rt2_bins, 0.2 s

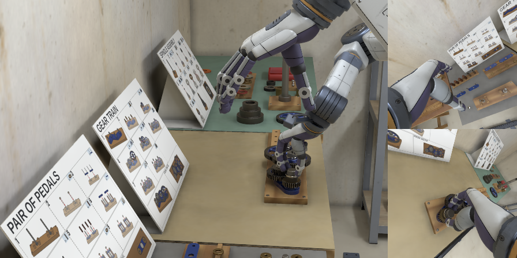R 392 -309 83, 0 0 -100, 65 -76 0, 29, tips 14 24 125, 24 69 125, 7 69 125, -10 40 64, -22 40 57. L 442 338 457, 0 0 -100, -100 0 0, 96, tips 15 12 123, 21 -106 124, 4 -106 125, -13 -107 122, -28 -104 102. Base. Camera 422 1222 727, 13 -93 -33, -99 -14 -2

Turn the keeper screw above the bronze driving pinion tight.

0 127 128 128 128 129 207 177 128 128 128 128 128 128 128 128 128 128 128 129 128 128 129 128 128 128 128 128 128 0 128 128 128 128 128 128 128 128 128 128 128 128 128 128 128 128 128 128
